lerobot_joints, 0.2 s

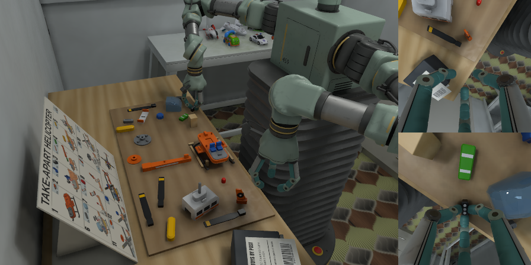R joints 94 62 -123 133 -132 80 -50, 334 -292 26, 0 0 -100, 19 -98 0, 11, tips 0 -14 147, 12 8 146, -10 6 146. L joints 101 68 -100 130 -121 106 -95, 364 314 158, 1 0 -100, -56 -83 0, 38, tips 0 27 147, 23 -14 147, -23 -13 147. Torso joints 356. Base. Camera 734 745 686, -31 -75 -58, -93 37 2
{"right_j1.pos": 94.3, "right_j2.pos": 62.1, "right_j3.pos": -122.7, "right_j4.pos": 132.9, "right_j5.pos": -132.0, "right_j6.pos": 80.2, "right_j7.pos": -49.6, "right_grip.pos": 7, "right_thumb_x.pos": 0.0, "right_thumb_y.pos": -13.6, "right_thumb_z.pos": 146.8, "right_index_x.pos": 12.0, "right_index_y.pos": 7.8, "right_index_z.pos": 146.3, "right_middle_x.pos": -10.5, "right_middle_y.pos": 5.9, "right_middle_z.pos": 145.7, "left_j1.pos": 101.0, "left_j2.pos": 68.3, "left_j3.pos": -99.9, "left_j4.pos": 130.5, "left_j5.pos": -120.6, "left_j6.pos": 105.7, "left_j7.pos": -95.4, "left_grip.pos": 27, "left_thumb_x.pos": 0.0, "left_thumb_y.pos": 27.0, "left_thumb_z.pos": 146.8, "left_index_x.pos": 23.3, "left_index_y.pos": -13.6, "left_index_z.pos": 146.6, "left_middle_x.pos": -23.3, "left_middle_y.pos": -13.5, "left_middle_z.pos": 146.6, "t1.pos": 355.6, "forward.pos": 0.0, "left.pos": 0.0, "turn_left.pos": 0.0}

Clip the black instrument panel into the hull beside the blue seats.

{"right_j1.pos": 96.0, "right_j2.pos": 62.5, "right_j3.pos": -122.3, "right_j4.pos": 133.7, "right_j5.pos": -130.8, "right_j6.pos": 81.5, "right_j7.pos": -50.3, "right_grip.pos": 0, "right_thumb_x.pos": 0.0, "right_thumb_y.pos": -7.5, "right_thumb_z.pos": 144.2, "right_index_x.pos": 5.3, "right_index_y.pos": 2.7, "right_index_z.pos": 142.5, "right_middle_x.pos": -6.0, "right_middle_y.pos": 2.9, "right_middle_z.pos": 143.2, "left_j1.pos": 101.0, "left_j2.pos": 68.3, "left_j3.pos": -99.9, "left_j4.pos": 130.5, "left_j5.pos": -120.6, "left_j6.pos": 105.7, "left_j7.pos": -95.4, "left_grip.pos": 27, "left_thumb_x.pos": 0.0, "left_thumb_y.pos": 27.4, "left_thumb_z.pos": 147.1, "left_index_x.pos": 22.9, "left_index_y.pos": -13.7, "left_index_z.pos": 146.7, "left_middle_x.pos": -22.9, "left_middle_y.pos": -13.6, "left_middle_z.pos": 146.7, "t1.pos": 355.6, "forward.pos": 0.1, "left.pos": 0.1, "turn_left.pos": 0.0}
